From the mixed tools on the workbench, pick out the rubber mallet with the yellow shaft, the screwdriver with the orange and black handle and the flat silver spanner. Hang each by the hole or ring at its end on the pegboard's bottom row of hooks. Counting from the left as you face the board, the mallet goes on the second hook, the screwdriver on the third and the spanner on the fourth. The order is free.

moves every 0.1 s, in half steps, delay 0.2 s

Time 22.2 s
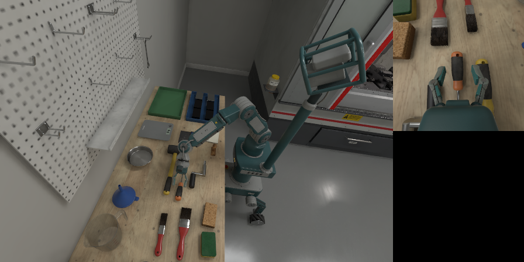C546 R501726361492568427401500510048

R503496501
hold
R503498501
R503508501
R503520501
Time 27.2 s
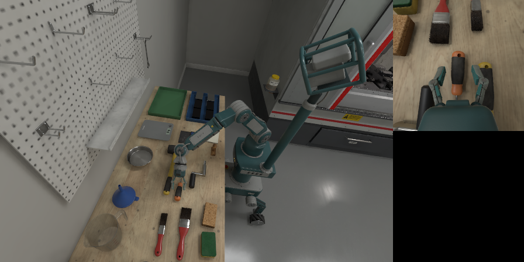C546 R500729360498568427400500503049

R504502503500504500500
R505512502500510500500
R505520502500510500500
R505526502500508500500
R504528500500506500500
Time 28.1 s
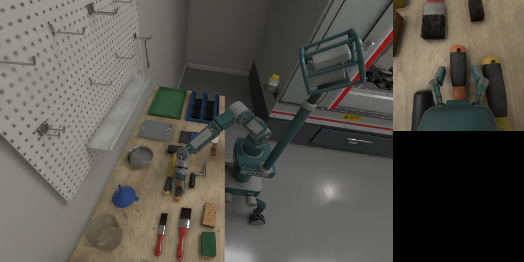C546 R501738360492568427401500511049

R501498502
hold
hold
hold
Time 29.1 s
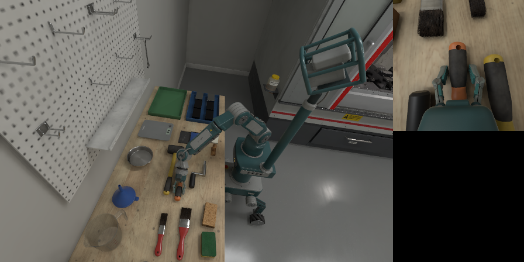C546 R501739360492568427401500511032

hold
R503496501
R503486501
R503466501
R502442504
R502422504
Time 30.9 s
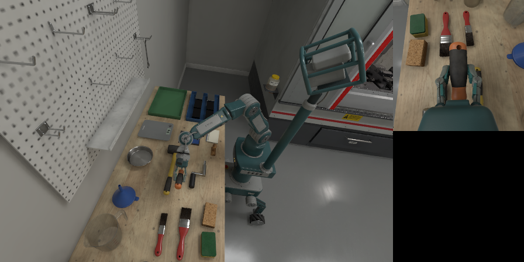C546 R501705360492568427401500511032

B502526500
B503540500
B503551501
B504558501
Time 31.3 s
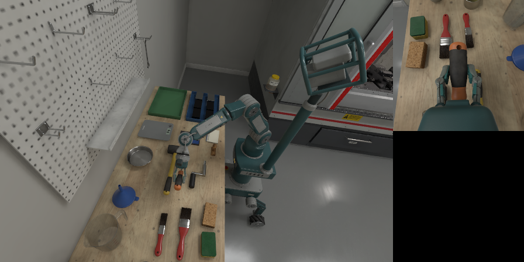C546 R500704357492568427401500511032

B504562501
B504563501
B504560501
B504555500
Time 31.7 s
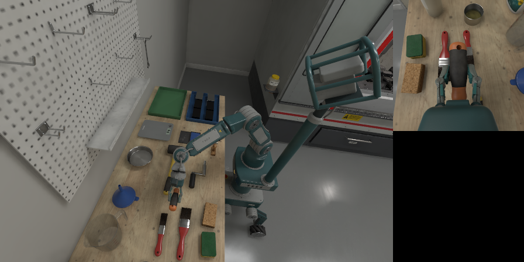C546 R496705327493568427401500510032

B503548500
B502538501
B502526501
B501513500
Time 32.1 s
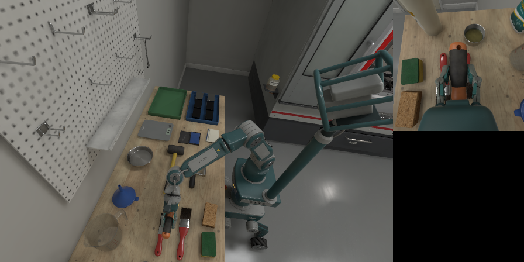C546 R492705304493568427401500510032

hold
R504494507
hold
hold
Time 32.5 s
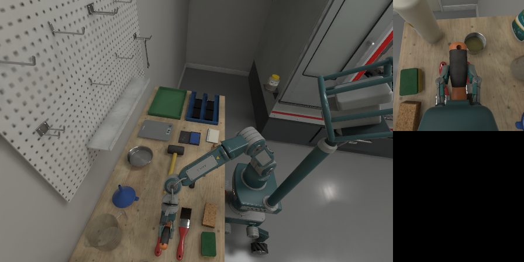C546 R492705299493568427401500510032

hold
hold
hold
hold
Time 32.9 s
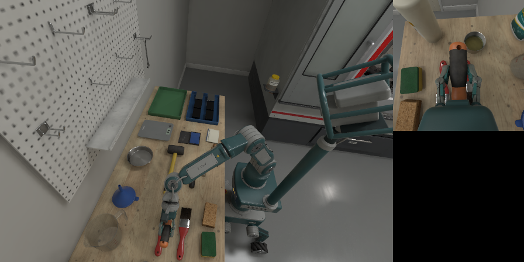C546 R492705300493568427401500510032

hold
R500486513499504503500
R497476529499508503500
R494464541498512505500
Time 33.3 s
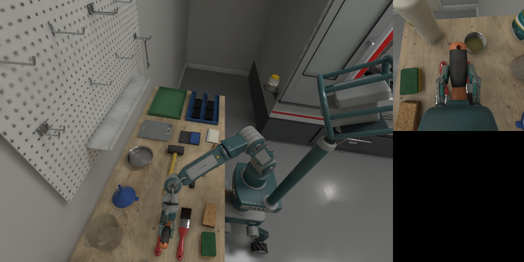C546 R492705300492568427401500511032

R490458552496514506500
R489446562497516508500
R486440570497520508500
R484434580496524511500
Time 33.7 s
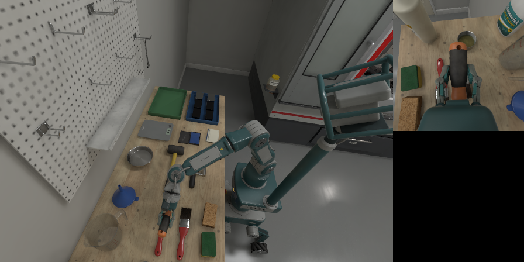C546 R490697309483566427402497520032

R483434582496524511500
R483430582496524511500
R483430582496524511500
R484430584495524512500
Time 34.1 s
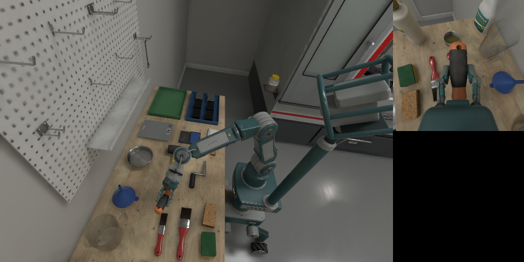C546 R485682328464562430408490538032

R484432584496524511500
R484432584496524511500
R482430583496524511500
R483430582495524512500
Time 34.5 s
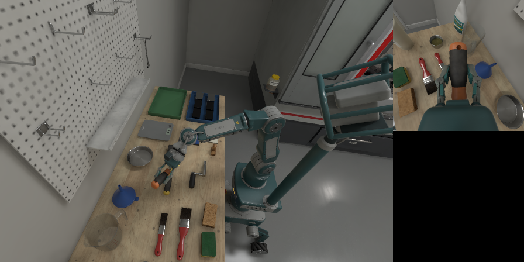C546 R481668346447556436418484554032

R482430585495526512500
R482434583496526511500
R480434584496524511500
R478434585495524512500
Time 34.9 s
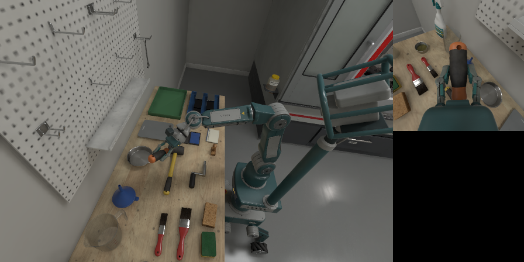C546 R477654364432549446430480569032

R477434588495526512500
R477436588496526511500
R475438589496526511500
R473440588495526512500
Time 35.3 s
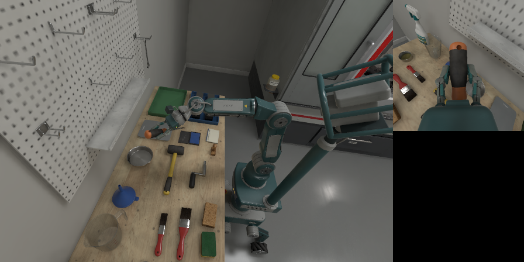C546 R472640382419541458446478581032

R470440587495526512500
R471440589495526512500
R473440588496524511500
R474438590497526513500
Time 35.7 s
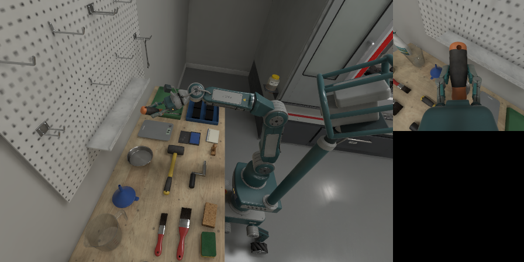C546 R465628401410533472464477590032

R471440589496526513500
R473440588495526512500
R474442587495526512500
R475442584495524512500
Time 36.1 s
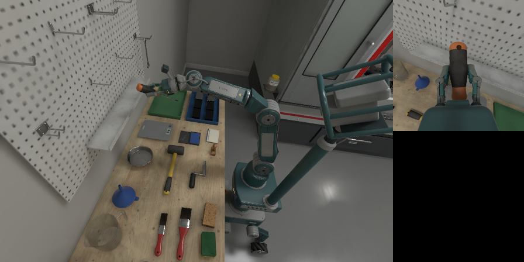C546 R459617417404526487481478595032

R475444580496522511500
R479452569498520510500
R485460559497518508500
R489468544496514506500
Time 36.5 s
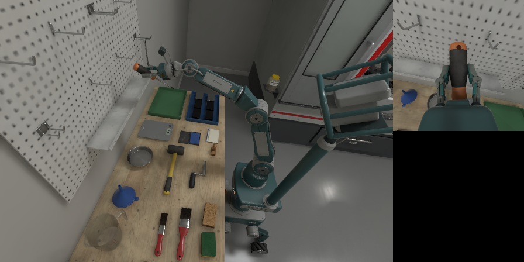C546 R453605437402518504500480598032

R492474533498510505500
R496484520500506504500
hold
hold
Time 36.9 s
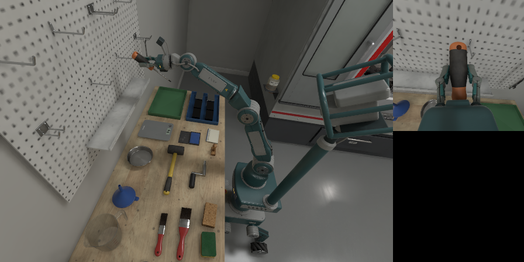C546 R451600444402514511508482598032

hold
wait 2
R503498496
hold
R504496498
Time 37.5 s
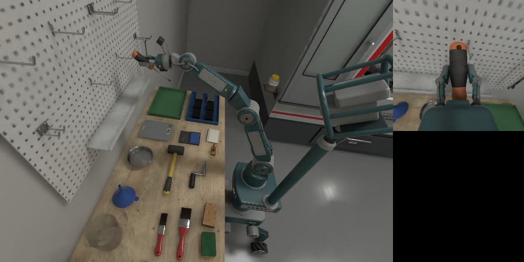C546 R451600444402514512509481598032

hold
hold
R500496513498502501500
R496496527
R491496540498502501500
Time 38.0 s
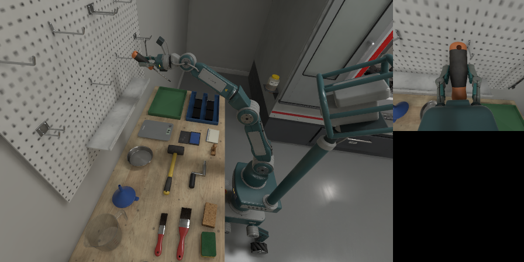C546 R451600444402514512510482598032

R490496543496504502500
R491500536
R494502523
R496502511
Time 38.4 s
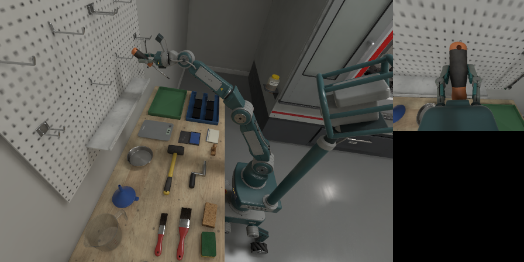C546 R448600452402513514512484598032

R499502503
hold
hold
hold
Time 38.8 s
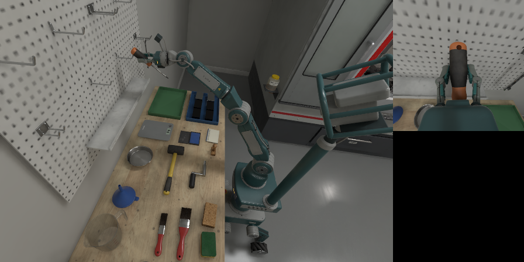C546 R447601454402513514512484598032

R503500501500502500500
R503504501
R500508500
R498508501
R498508501
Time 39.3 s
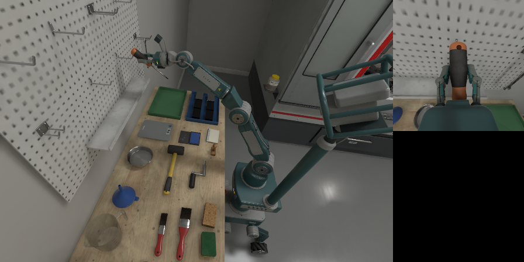C546 R447602454402513515513484598032

R498506501
R496506500
R496510500
R496508502
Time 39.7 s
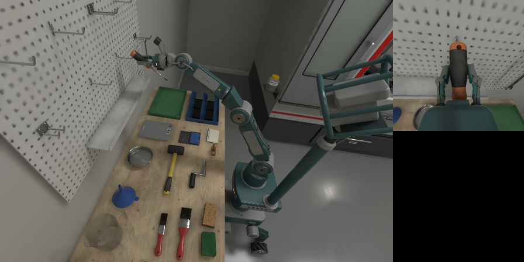C546 R446605454402513515513484598032

R498506501
R496508502
R497506499
R500502500500500496500
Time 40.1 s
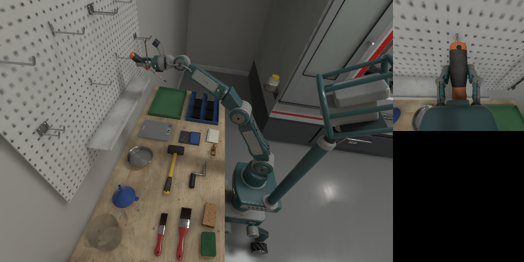C546 R444607454402513515513484598032

R503498501499500494500
hold
hold
hold
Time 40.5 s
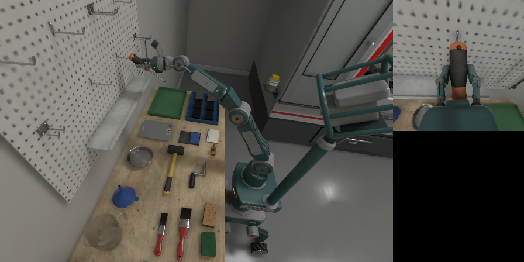C546 R444608454402516515512484598032

R504498500500500500514
hold
hold
hold
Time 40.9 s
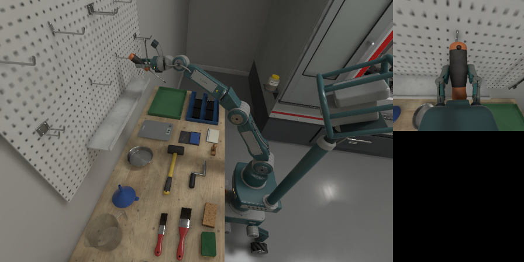C546 R444608454402516515512484598042

R508494498
R516490496
R530486494
R546482493
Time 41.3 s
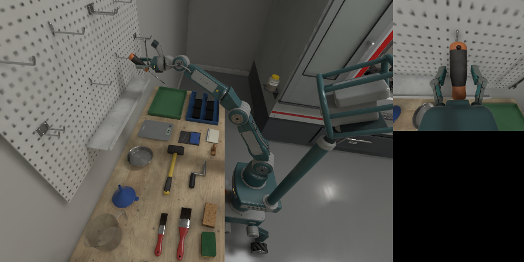C546 R445608454402516515512484598046

R562480489
R575486484
R587492481
R598498477
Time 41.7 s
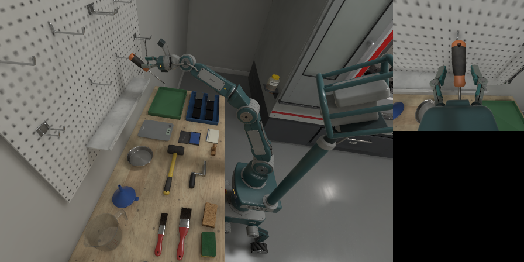C546 R455605452402515515512484598046

R602506471
R601516465
R596526458
R591532454
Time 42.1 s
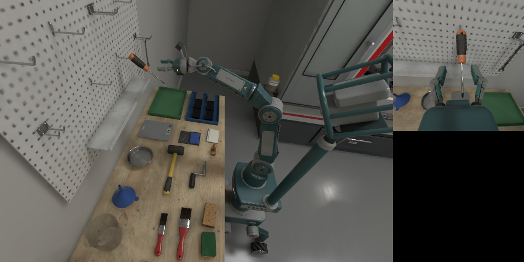C546 R475606446402515515512484598046

R583540451501498497500
R572548452502496495500
R556556456503492492500
R537562463505486488500
